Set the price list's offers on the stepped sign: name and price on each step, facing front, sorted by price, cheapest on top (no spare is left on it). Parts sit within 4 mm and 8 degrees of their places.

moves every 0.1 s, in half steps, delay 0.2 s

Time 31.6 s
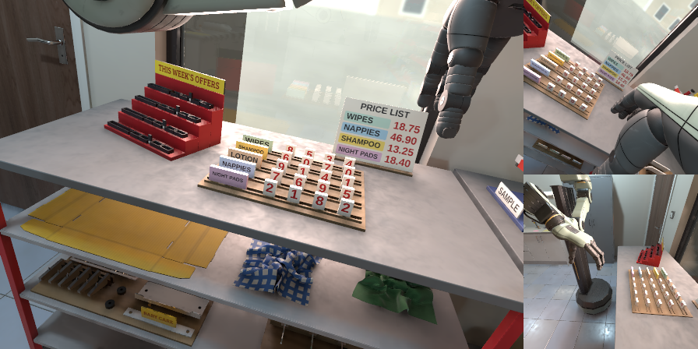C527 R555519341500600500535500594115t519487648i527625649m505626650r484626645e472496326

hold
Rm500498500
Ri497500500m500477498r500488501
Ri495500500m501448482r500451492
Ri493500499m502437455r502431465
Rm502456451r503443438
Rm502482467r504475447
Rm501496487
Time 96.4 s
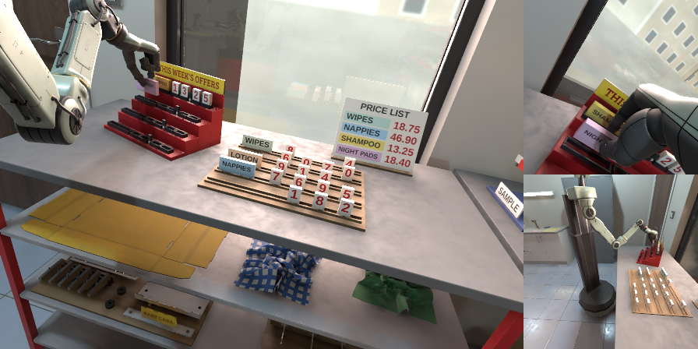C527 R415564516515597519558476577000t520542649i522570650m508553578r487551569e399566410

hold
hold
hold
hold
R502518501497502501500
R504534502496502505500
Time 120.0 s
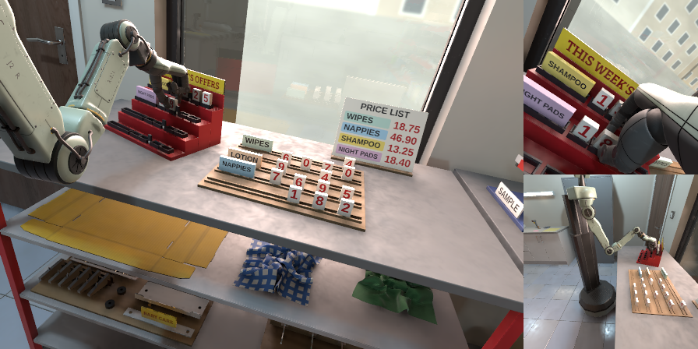C527 R441574500515596523558472577010t519535649i521577651m508550584r487549577e410576390

R499476497r500500501
R504458491m500501502
R512440481498498499500
R528432473497496497500t500499500i499501500m500501501
R547436463498496495500m500501502
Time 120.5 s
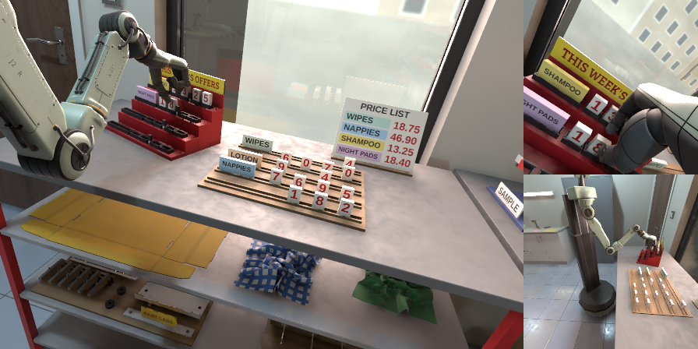C527 R441567498515596523557472577010t519535649i521577650m508551588r487548579e410576392

R565448457498496495500
R580464457497494492500
R591478462497494492500
R597492468497494492500
R599502474497492492500
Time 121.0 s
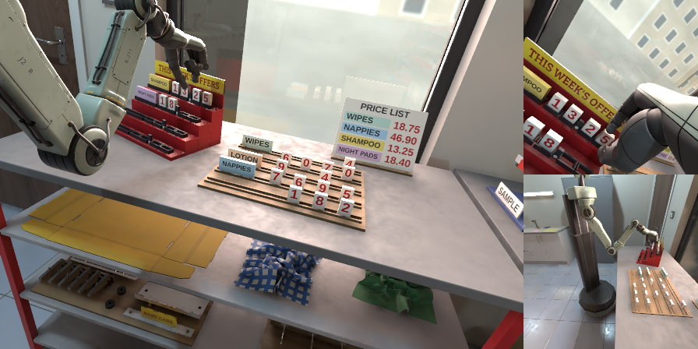C527 R458553487520596522552471580012t519534649i520578650m508552590r487548579e417573396

R600508476497492490500
R602514479497494490500
R600518483497494490500
R599522484497492490500
R599524486498492488500
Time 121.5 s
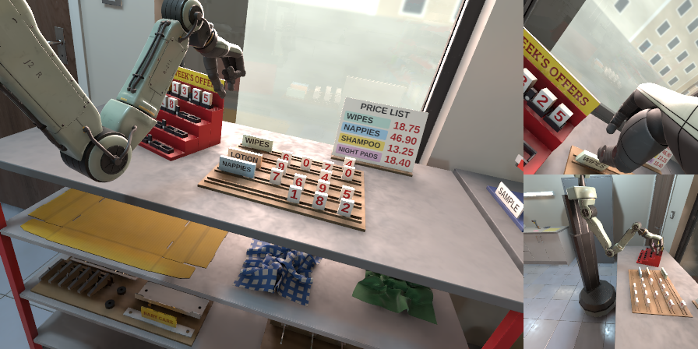C527 R486555480526594521544470585012t519534649i520578650m508552590r487548579e430572392

R599526486498492488500
R599526486497492490500
R598528488497492490500
R597530490498492488500
R597530490498492488500
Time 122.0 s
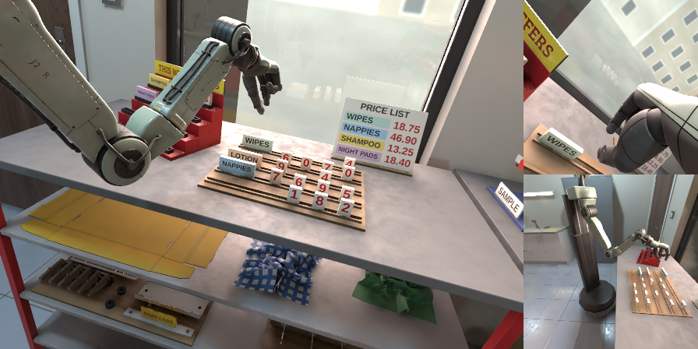C527 R514562476532592520534469589012t519534649i520578650m508552590r487548579e441570388

R598530488498492488500
R598530488499494491500
R597532490499494491500
R596532492497492490500
R596532492497492490500
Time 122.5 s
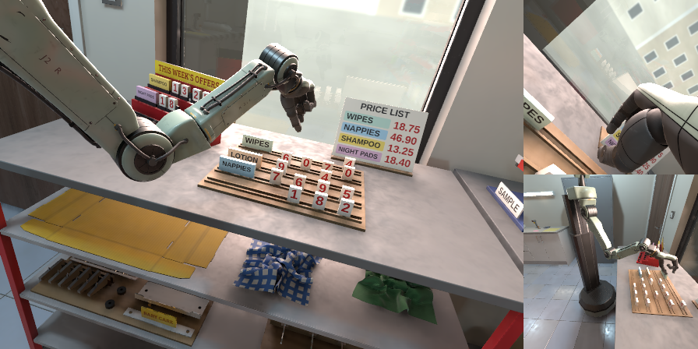C527 R542570473539590521524468592012t519534649i520578650m508552590r487548579e453565386

R596532492499494491500
R593532490499496491500
R585528492499496493500
R577524492498496495500
R562520495500496496500
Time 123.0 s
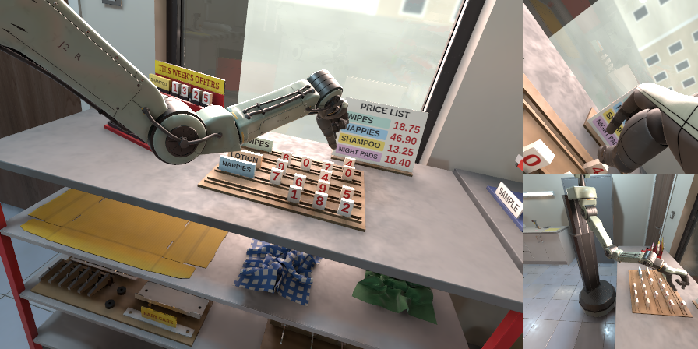C527 R568579469544587521516469594012t519534649i520578650m508552590r487548579e467555386

R544516498
R526508500
hold
R499500502
hold
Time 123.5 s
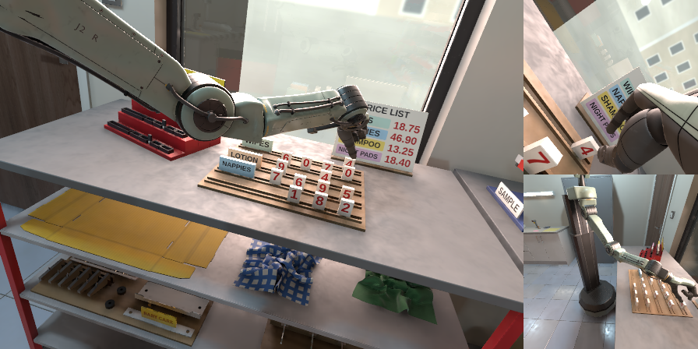C527 R582583468546586522513469594012t519534649i520578650m508552590r487548579e479542387

hold
hold
R502518501
R502536501
R502538501
R502532501t500503500i500499500
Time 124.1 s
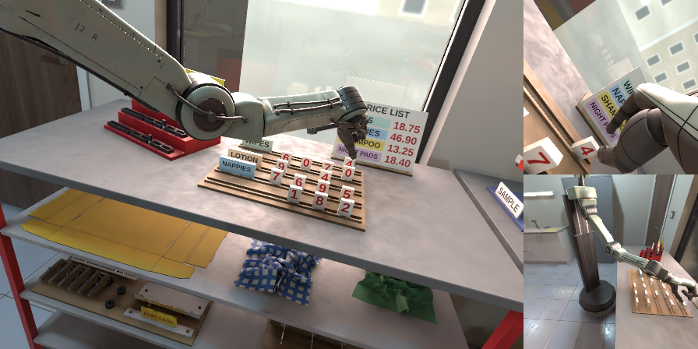C527 R582585468546586522513469594012t519534649i520578650m508552590r487548579e479542387

R500524500t500506500i500496500
R498514499
R500506500t500505500i500496500
Rt500505500i500496500
Rt500505500i500496500
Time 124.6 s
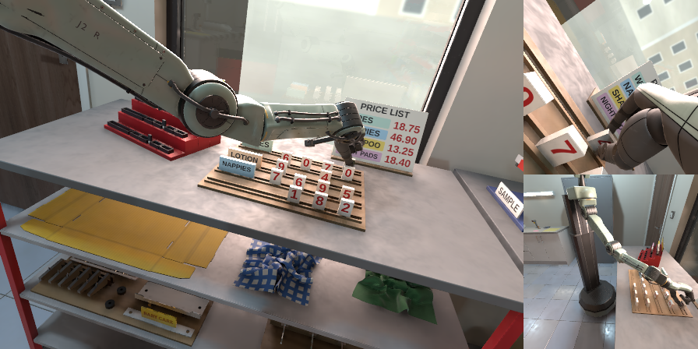C527 R582593468546586522513469594005t519539649i521575650m508552590r487548579e480541388

Rt500500499
R498498499t501504499i501496499m500500499
R497484501t501507498i501494498m500500496r500500497
R496466500r500500496
R485450500t501508498m500500496
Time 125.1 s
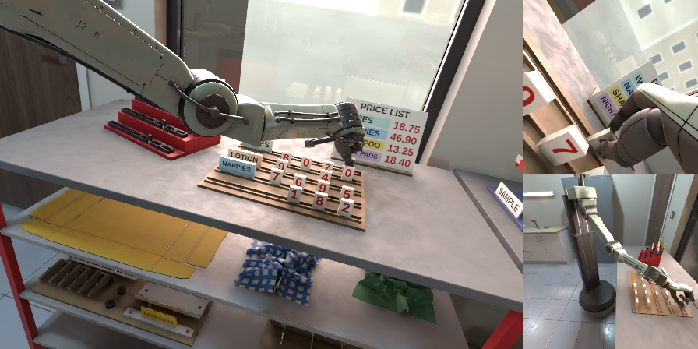C527 R582593468546586522513469594002t519541649i521572650m508552590r487548579e480541388

R474444500498502499500m500500496r500500497
R462444502498504499500i501495499m500500496r500500497
R449448503500504500500m500500496r500500497
R439454501499504502500m500500496r500501497
R428458501497506501500
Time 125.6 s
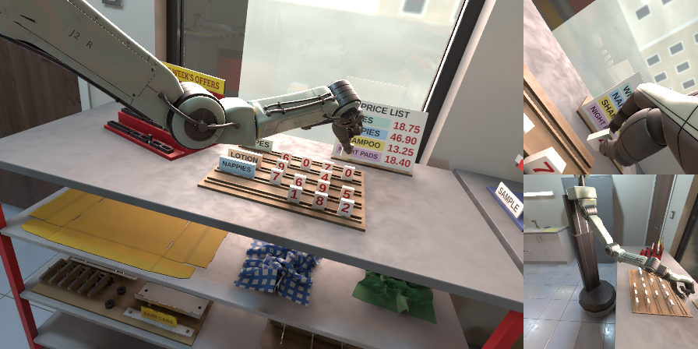C527 R577580468547586521515469594000t520543649i522571650m508552583r487548574e474548387

R417460503497508501500m500501498r500501498
R405466504497508501500
R397470503497508501500r499501498
R393476504497508503500
R392480505497508503500
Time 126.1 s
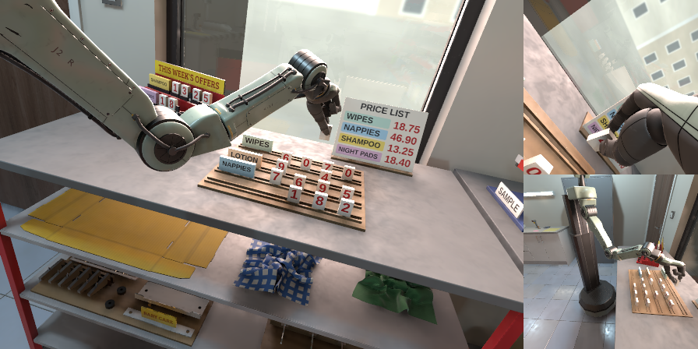C527 R555568469548586517520470593000t520543649i522571650m509553578r487550570e460560386

R392484505497510503500
R389486507497510503500
R389488508497508503500
R390490509497508503500
R390492509495510502500
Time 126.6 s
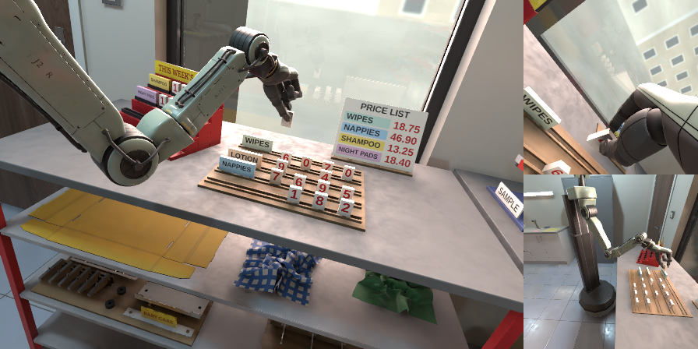C527 R526563470548587511529472592000t520543649i522571650m509553578r486551569e443570387

R389494513496510500500
R389496517497510501500
R388498519497508503500
R391500524497508503500
R393504530497508503500
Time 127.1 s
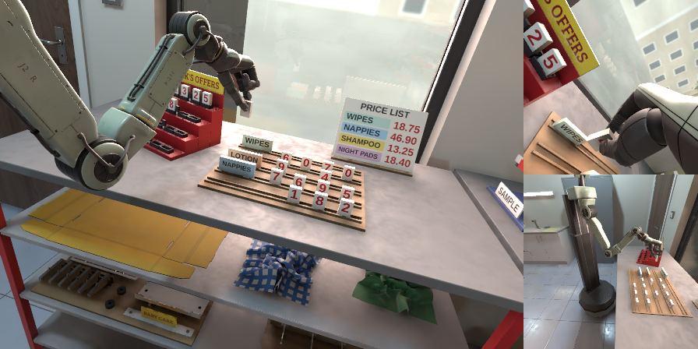C527 R495560473547588505538475589000t520543649i522571650m509553578r486551569e428575388

R394508537496508500500
R399510545496508500500
R409512549497506501500
R422514548499504502500
R440512542499502502500
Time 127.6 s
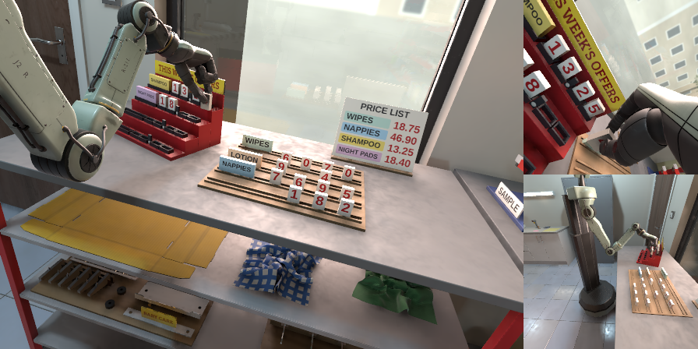C527 R466562482547588499545477586000t520543649i522571650m509553578r486551569e415575393

R457510530
R475506520
R490502509
hold
hold
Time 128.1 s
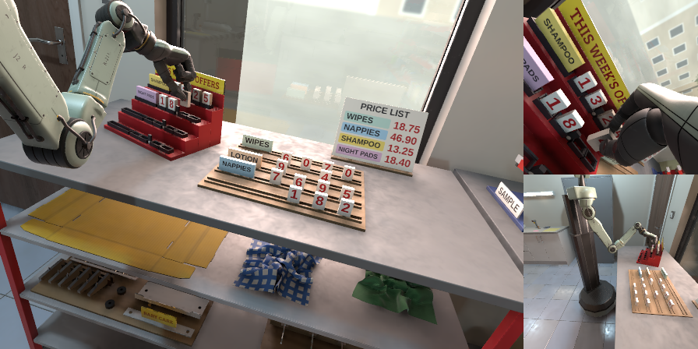C527 R451565492546589497547478585000t520543649i522571650m509553578r486551569e408572399

hold
R501518498505508498500
R502534496510512497500
R502534496507508499500
R501526498503504499500
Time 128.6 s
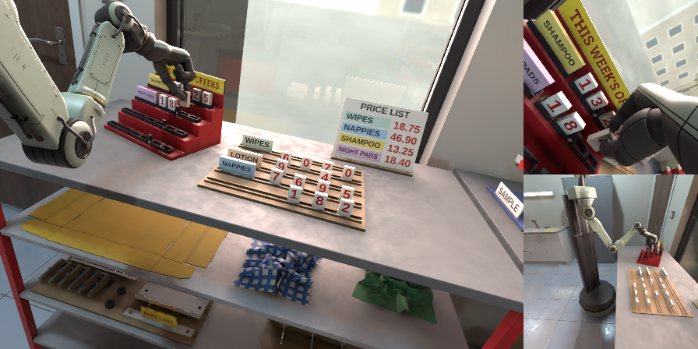C527 R451566492546589497549477584000t520543649i522571650m509553578r486551569e408573398

R500522500
R500520500
R500512500
hold
hold
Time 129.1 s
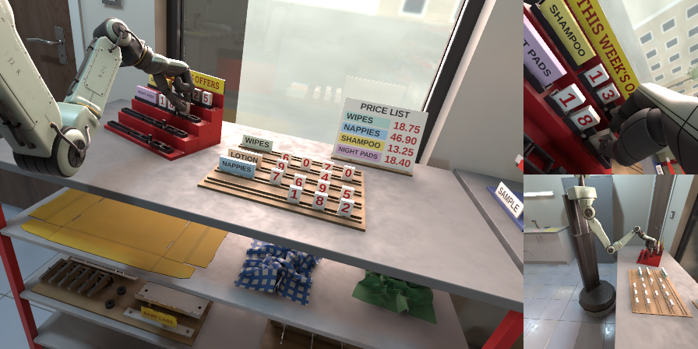C527 R451574492547588498552474581000t520543649i522571650m509553578r486551569e407575393

Rt501504499i500496499
Rt500501500i500499500
Rt500499500i500501500
hold
Rt500499500i500501500
Rt500499500
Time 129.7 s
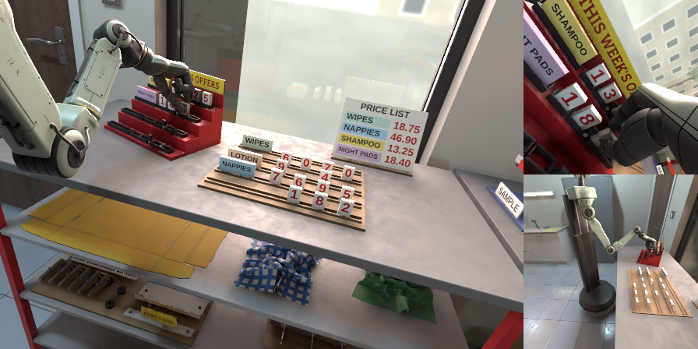C527 R451574492547588498552474581001t520542649i522572650m509553578r486551569e407575393

Rt500497500i500503500
Rt500494500i499505500m500500502r500499503
Ri499504500m500498505r500499506
Ri499501500m500497506r501499507
Rm500498505r501499506
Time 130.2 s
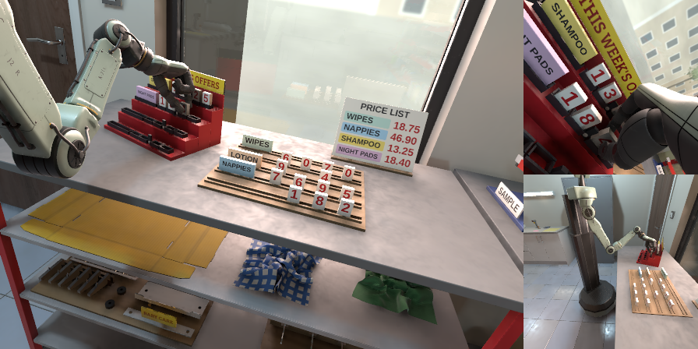C527 R451574492547588498552474581008t519538649i521576650m509553580r486550571e407575393

Rm500500503r500499504
R500496500m499500503r500500503
R501482498r500500502
R503464497m500501502
R514446486500498500500m500501502
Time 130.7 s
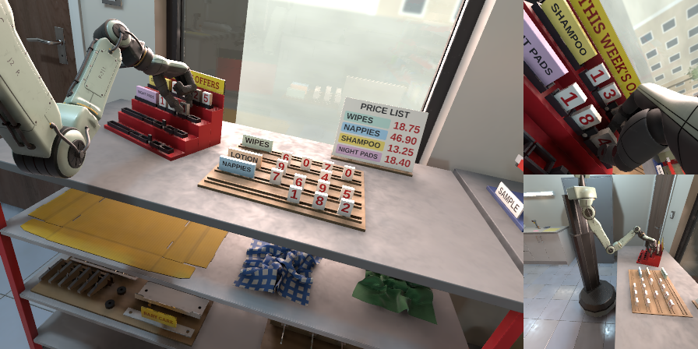C527 R451573492547588498552474581008t519536649i521577650m508550587r487549579e407575393

R528432473502496501500t500499500i500501500
R549432460501494503500m500501502
R567444452501494503500t500499500
R586462449503494503500
R596480451503492503500
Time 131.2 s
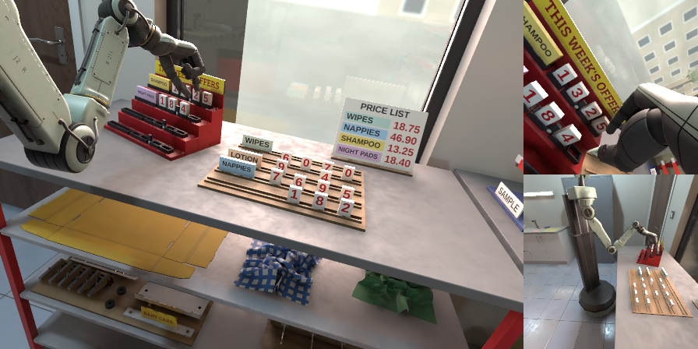C527 R459557485546589501549473583010t519535649i521578651m508552589r487548580e411573396

R602494455503490503500
R605506461503490503500
R605514465503490503500
R606518468503490503500
R605522470505490504500
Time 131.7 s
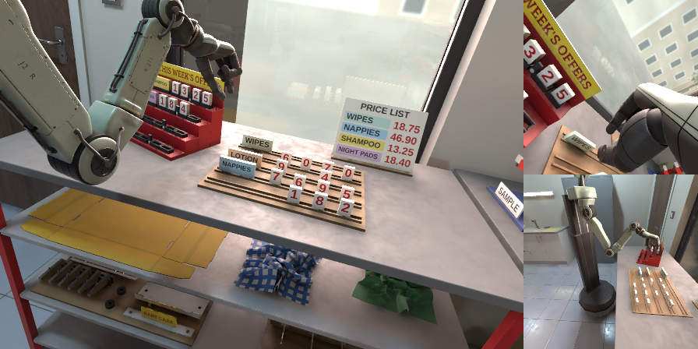C527 R486555472543590507543473586011t519535649i521578651m508552590r487548580e424574391

R604528473505490504500
R605530476506490502500
R605532476506490502500
R604532478503490503500
R604532478503490503500
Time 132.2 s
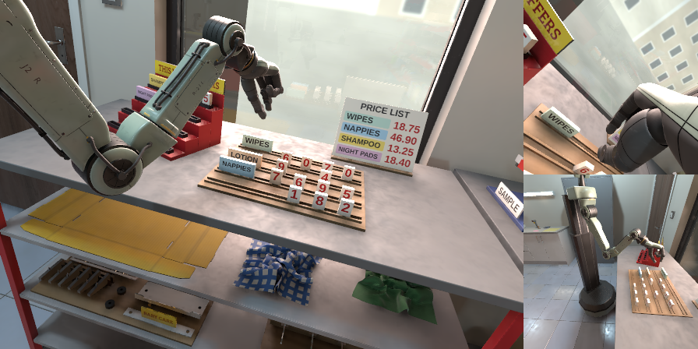C527 R515562465538591515535471589011t519535649i521578651m508552590r487548580e438573383

R603534480506490502500
R603536480506490502500
R603536480504490502500
R601534481504490502500
R596534483503492503500
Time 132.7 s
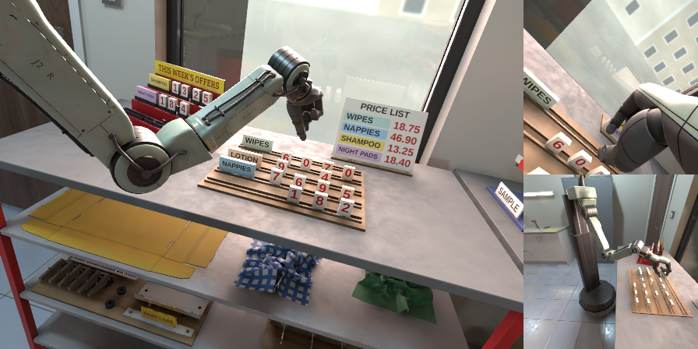C527 R544571459533592522527469591011t519535649i521578651m508552590r487548580e454567379

R590532485503494503500
R583530487502494501500
R576528488503494499500
R562522491
R543516494
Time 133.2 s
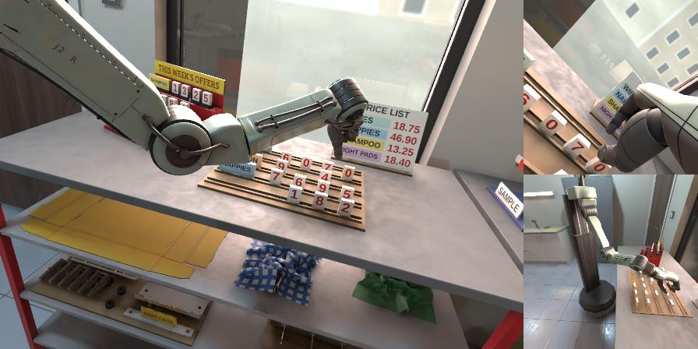C527 R569580453529592527521467592011t519535649i521578651m508552590r487548580e471555378

R524510499498500499500
hold
hold
hold
hold
